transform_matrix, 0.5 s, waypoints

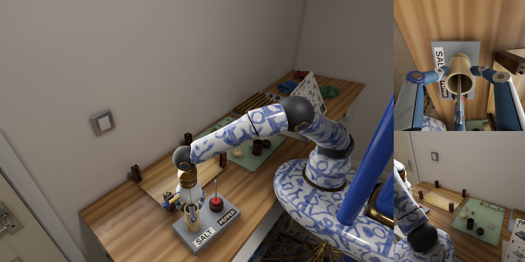R 346 469 122, 0 0 -100, 81 -59 0, 46, tips 0 -30 146, 26 16 146, -28 15 146. Base. Camera -47 794 812, 59 -58 -56, -72 -69 -6
matrix: 0.592 0.806 0.000 0.346 0.806 -0.592 -0.002 0.469 -0.002 0.001 -1.000 0.122; gripper: 0.046; thumb: 0.000 -0.030 0.146; index: 0.026 0.016 0.146; middle: -0.028 0.015 0.146
base: 0.000 0.000 0.000

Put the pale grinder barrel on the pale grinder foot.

matrix: 0.591 0.806 0.000 0.345 0.806 -0.591 -0.002 0.469 -0.001 0.001 -1.000 0.121; gripper: 0.047; thumb: 0.000 -0.032 0.146; index: 0.028 0.016 0.146; middle: -0.028 0.016 0.146
